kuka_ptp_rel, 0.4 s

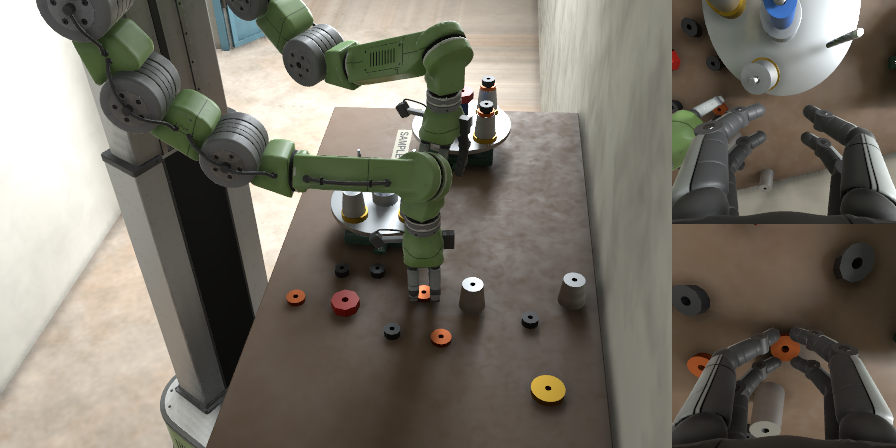R joints -31 14 27 49 146 108 48, 494 50 15, 0 0 -100, -62 79 0, 10, tips 19 -12 146, 18 14 146, -18 15 146, -18 -11 146. L joints 1 -29 68 74 120 148 37, 429 202 152, 0 -1 -100, -15 99 -1, 42, tips 18 29 147, 18 -29 147, -18 -29 147, -18 29 147. Torso joints 830. Base. Camera 1071 -732 960, -55 55 -63, 75 65 -8

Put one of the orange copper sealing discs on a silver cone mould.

R: PTP_REL {A1 -0.13, A2 -0.92, A3 1.16, A4 0.86, A5 -0.72, A6 1.47, A7 -0.59}
R: GRIP(0.0)
R: SET_thumb({thumb_x 0.0, thumb_y 1.8, thumb_z -1.0})
R: SET_index({index_x 0.0, index_y -3.3, index_z -1.9})
R: SET_middle({middle_x 0.0, middle_y -2.1, middle_z -1.0})
R: SET_ring({ring_x 0.0, ring_y 3.1, ring_z -2.1})
L: PTP_REL {A1 12.09, A2 11.53, A3 -9.11, A4 -6.86, A5 6.98, A6 -9.15, A7 -5.14}
